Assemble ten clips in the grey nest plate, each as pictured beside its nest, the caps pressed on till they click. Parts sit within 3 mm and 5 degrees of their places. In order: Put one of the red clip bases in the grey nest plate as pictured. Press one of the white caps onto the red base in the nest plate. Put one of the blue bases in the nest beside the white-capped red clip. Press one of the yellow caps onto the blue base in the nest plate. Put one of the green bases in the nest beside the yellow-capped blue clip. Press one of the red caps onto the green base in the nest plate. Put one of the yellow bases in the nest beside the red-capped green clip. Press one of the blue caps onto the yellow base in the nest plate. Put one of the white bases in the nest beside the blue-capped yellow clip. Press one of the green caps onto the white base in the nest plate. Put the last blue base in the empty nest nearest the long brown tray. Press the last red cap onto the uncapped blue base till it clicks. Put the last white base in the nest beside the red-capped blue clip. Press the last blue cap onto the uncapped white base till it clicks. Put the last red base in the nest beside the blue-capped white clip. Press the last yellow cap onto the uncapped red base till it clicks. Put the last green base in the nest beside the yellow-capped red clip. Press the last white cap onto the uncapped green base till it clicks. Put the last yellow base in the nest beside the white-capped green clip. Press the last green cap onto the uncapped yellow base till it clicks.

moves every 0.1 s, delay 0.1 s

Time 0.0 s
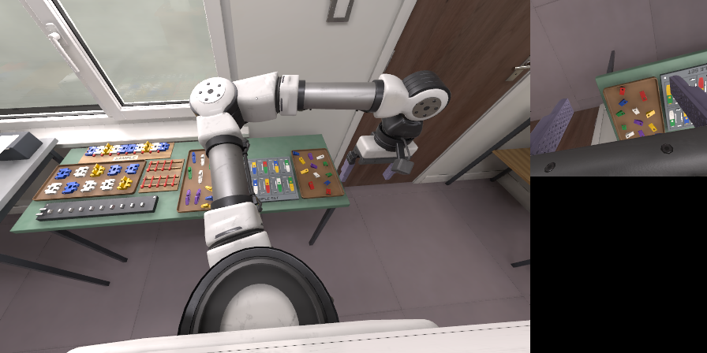C553 R567604325500600499400500493110e478555331

hold
B504498500
B514495501
B528489502
B541484502
B552480503
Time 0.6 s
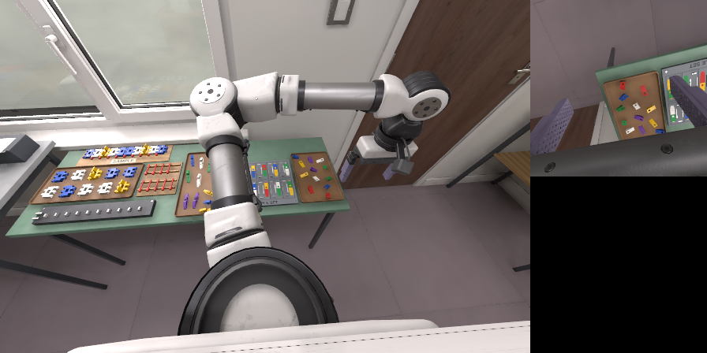C553 R567604325500600499400500493110e478555332

B558478503
B560477504
B557478503
B551480503
B542484502
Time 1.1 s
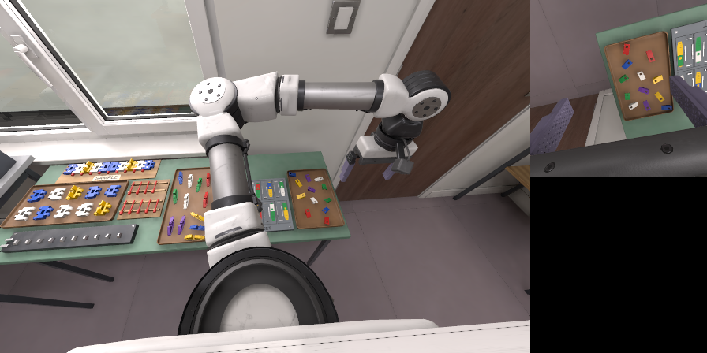C553 R567604325500600499400500493110e478555331

B530489502
B515494501
hold
hold
hold
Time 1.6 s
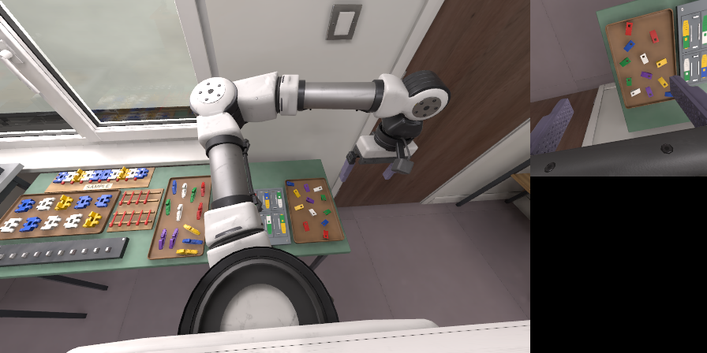C553 R567604325500600499400500493110e478555332

hold
hold
hold
R491501500
R479503501500499500500
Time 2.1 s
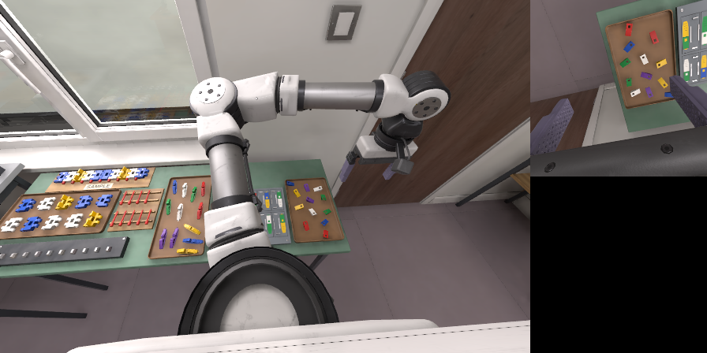C553 R566604325500600499400500493110e477555331

R459507501
R444509500500498500500
R434510499500497500500
R433510498
R433511497500498501500
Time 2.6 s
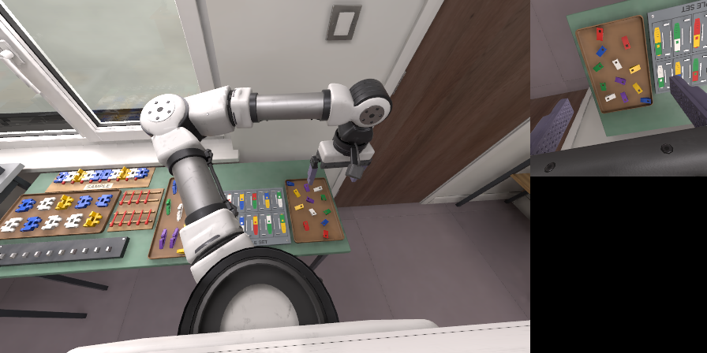C553 R539608324501600499401501490110e450560320

R433511496500498501500
R433510494500497501500
R433510493e448508438
R433510492499498501500e453501431
R433511491499497501500e459505427
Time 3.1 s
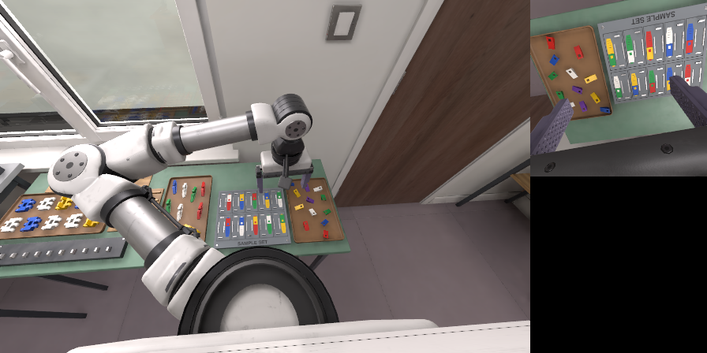C553 R506613321500600500401500486110e422566291

R434511489
R434510488500497500500
R435510486e483504422
R435510485500497501500e490496422
R434510484e496501425
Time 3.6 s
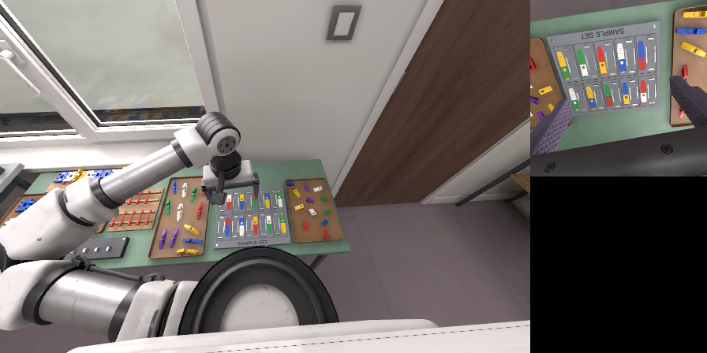C553 R473619314501600500402501482110e410571251

R435510483500497501500
R435510482
R436511481500497501500
R436511479
R439510479500498501500
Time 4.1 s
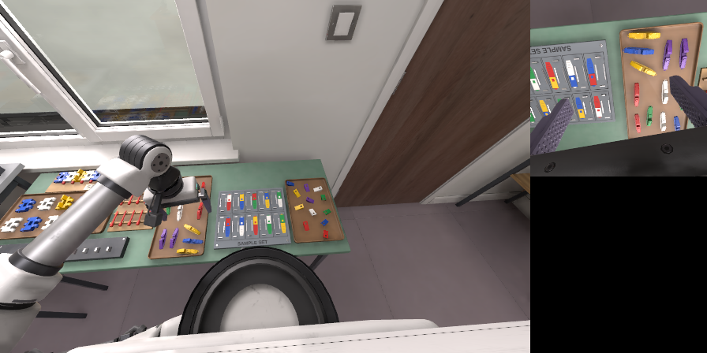C553 R441624305500600500403501477110e414577220

R453507483500498501500
R470504489
R486502495
hold
hold
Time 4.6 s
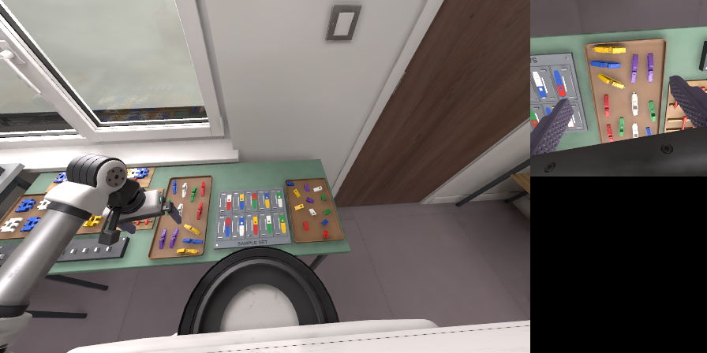C553 R427626300500600500403500476110e417578211

hold
R502504507500501500460
R503510516500502500460
R506522529499504500460
R509531539500506500500
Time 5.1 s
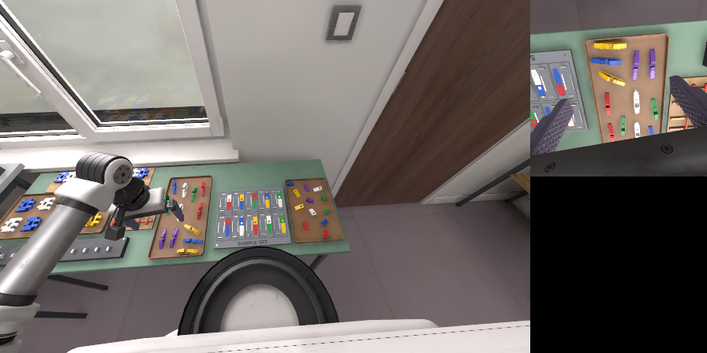C553 R428630306500600500402500478107e415580217

R511538544500507500460e489519545
R510540544500507500460e492522545
R509542541500507500460e496523544
R509544539501506500460e499522540
R508547536501506501472e502523537
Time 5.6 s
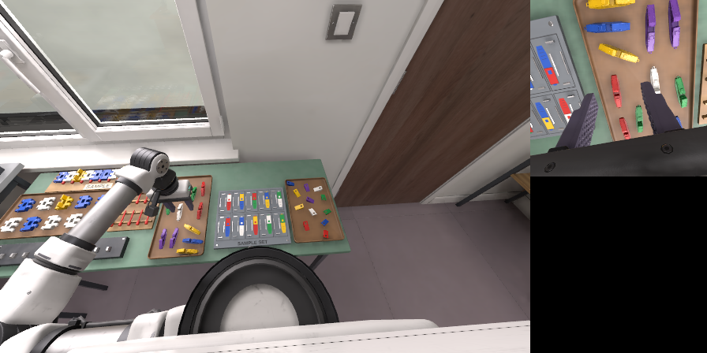C553 R433651327501600499400501490035e411590240

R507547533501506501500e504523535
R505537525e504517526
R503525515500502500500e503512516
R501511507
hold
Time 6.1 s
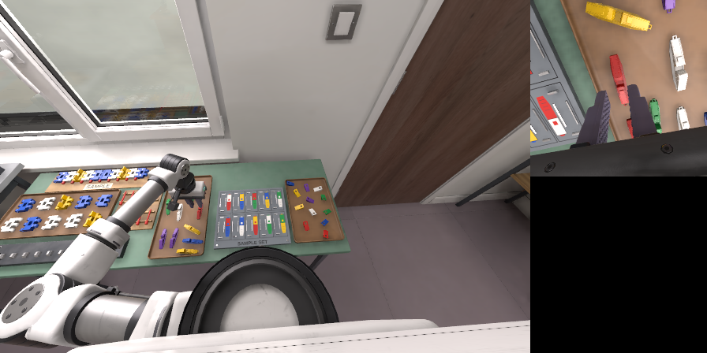C553 R435667338500600499400500496022e413597252

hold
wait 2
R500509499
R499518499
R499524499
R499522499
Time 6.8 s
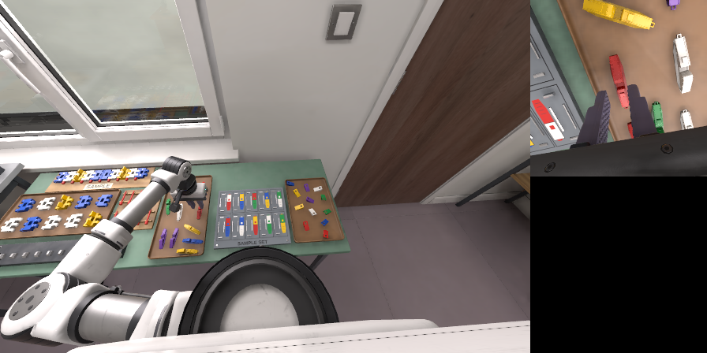C553 R435671338500600499400500496022e413600252

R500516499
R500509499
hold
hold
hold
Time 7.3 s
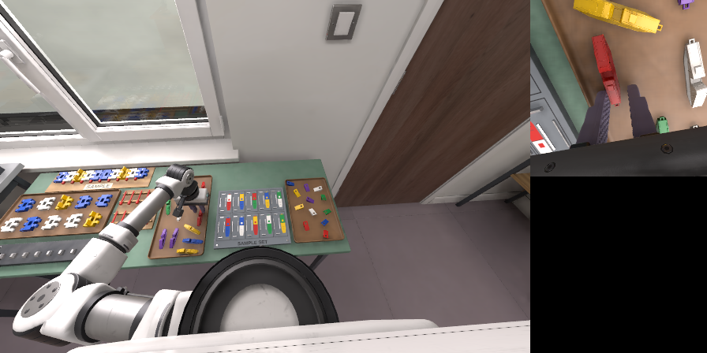C553 R435677337500600499400500496022e414602252

hold
R500490501e500500498
R500480501e498494498
R500475501
R500477500
R500485500
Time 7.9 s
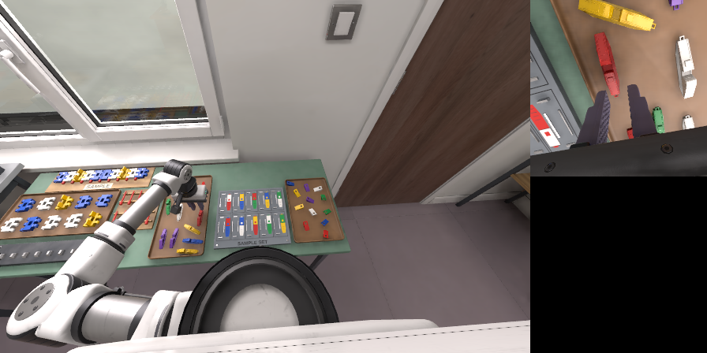C553 R435670338500600500400500496022e413598252

hold
hold
hold
R504501487
R507504475
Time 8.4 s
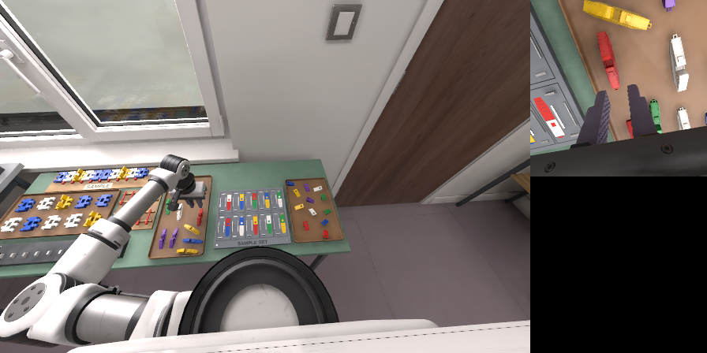C553 R435667336500600499400500496022e413597250

R506510478
R502516491e503511491
R500521499
R500522500
R500516500
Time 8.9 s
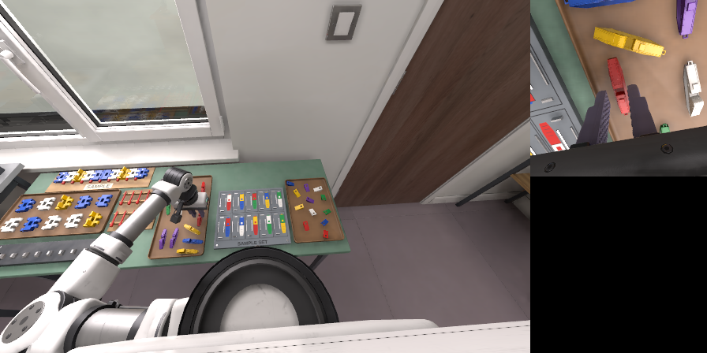C553 R437675330500600500400500496022e414602245

R500509500
hold
R500501500
hold
hold
R500500500500500500478
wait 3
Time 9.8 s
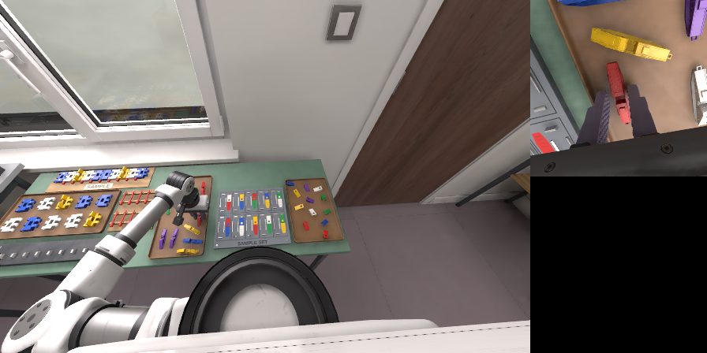C553 R437678331500600500400500496021e414603245

hold
hold
R500495500
R500485500
R504477504
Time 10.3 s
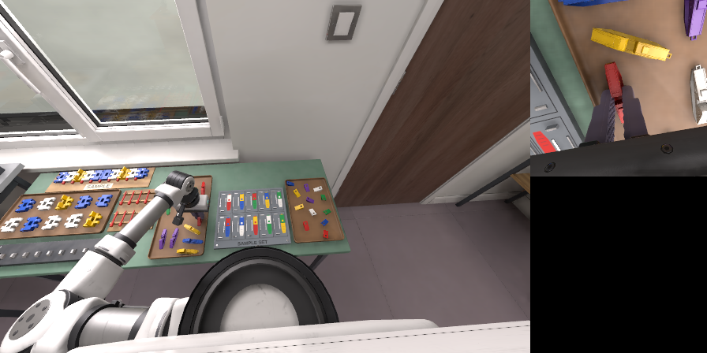C553 R437675330500600500400500496011e414601245

R512474510
R529479521500499500500e500498527
R546487534500498500500e505505546
R551497537500498500500e509509552
R539505529500498500500e510509542
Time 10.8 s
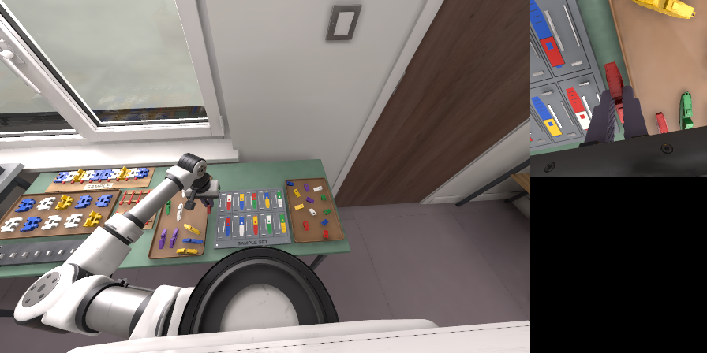C553 R453667342500600499400500494011e415600262

R522508516
hold
R502501502
hold
R500500500
hold
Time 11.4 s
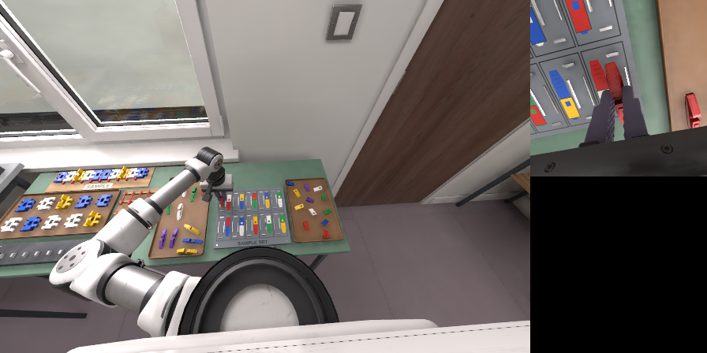C553 R458668346500600499400500493011e416602268

hold
hold
R499500499
hold
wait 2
R500506500500500499500
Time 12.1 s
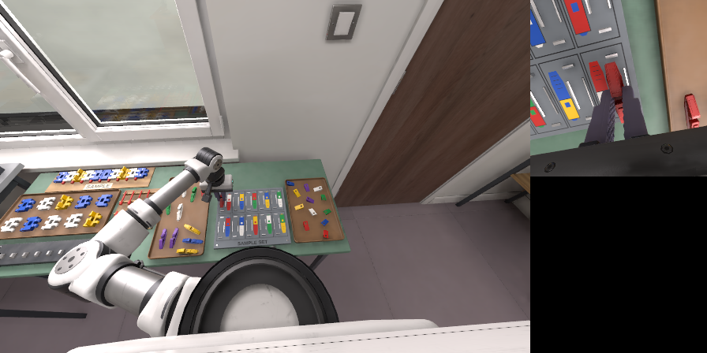C553 R458668346500600499400500493011e416602267

R499512500
R499516500500500499500
R500515500
R500512500
R500507500
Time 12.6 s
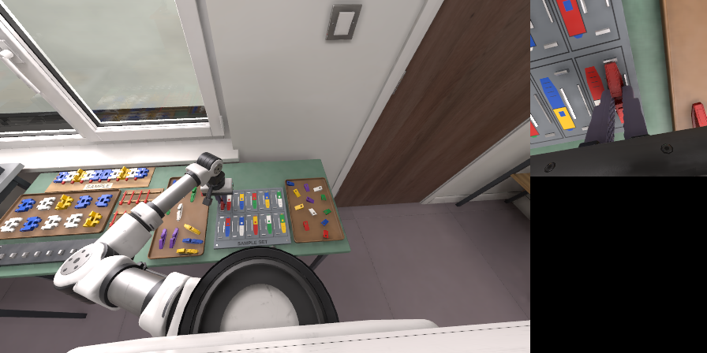C553 R458674346501600499400501493011e417604267

hold
R500502499
hold
hold
R500501500499500500518
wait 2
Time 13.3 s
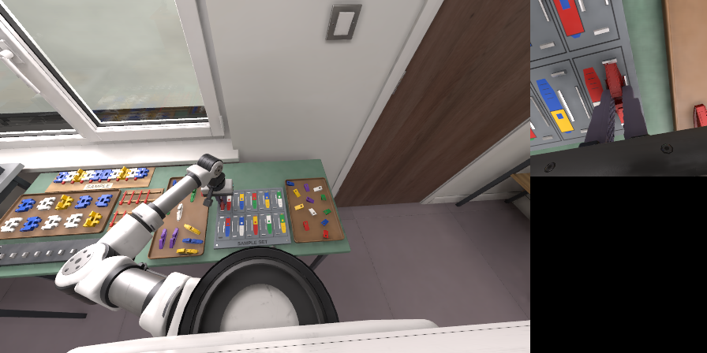C553 R458675346501600500400501493011e417605267

hold
hold
hold
R500495499
R500486500
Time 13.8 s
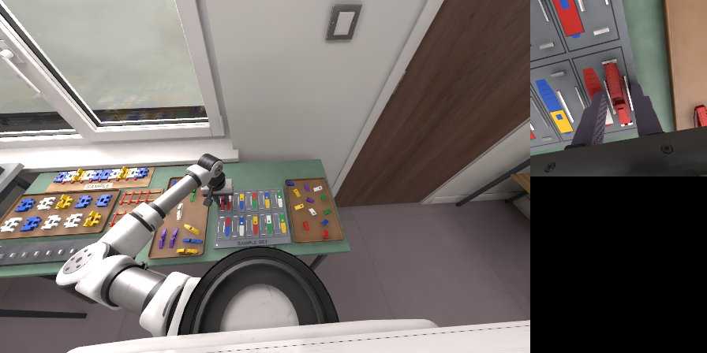C553 R458676346501600499400501493029e417605267

R504478500e498494500
R512476499500499500500
R527482496499497500500
R544491495499496500500
R557499493499496500500e512510526
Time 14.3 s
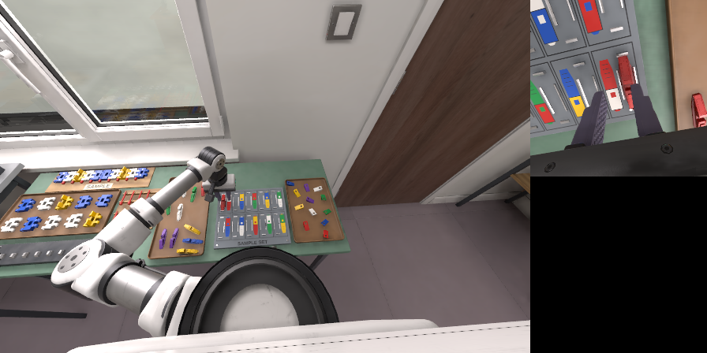C553 R465666345501600499400501490029e417603271

R561501493498495500500e516515530
R561501492498495499500
R560500493498495499500
R561500493499495500500e524513535
R561500493499495500500e528515536
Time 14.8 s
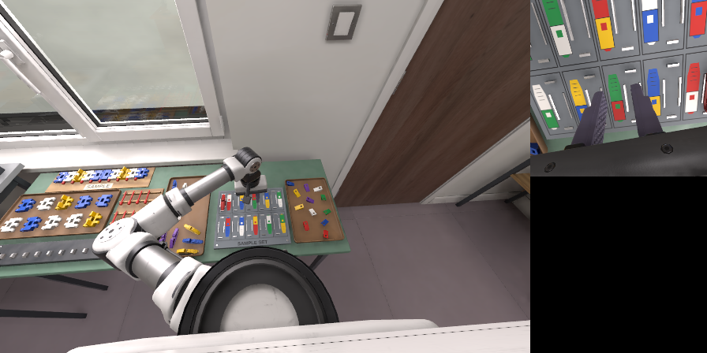C553 R495666342502600496402501482029e427609288

R561501492498495499500e532515536
R560500492498496499500e534513536
R561500493499496499500e538512535
R561500492499495500500e541512534
R560500492498495500500e544511532
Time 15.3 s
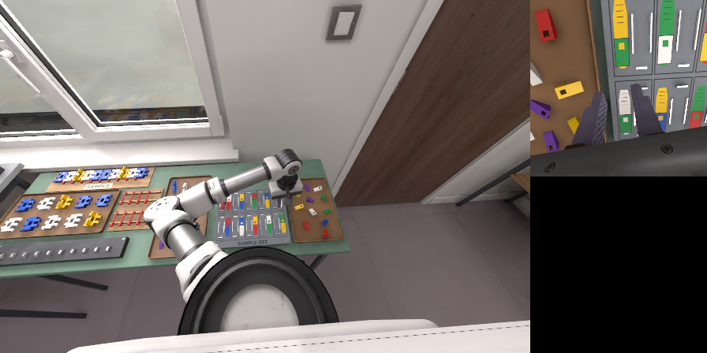C553 R526666338502600493403500474029e445616306

R560500493498495499500e546510529
R552502494499496499500e541508522
R537505495500497499500
R520505497
R508502499
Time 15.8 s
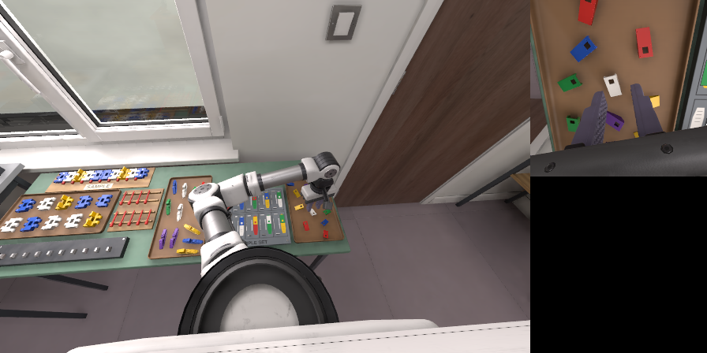C553 R550668335503600491406500467029e463619316

hold
hold
hold
R498509501
R496518501
R496523501
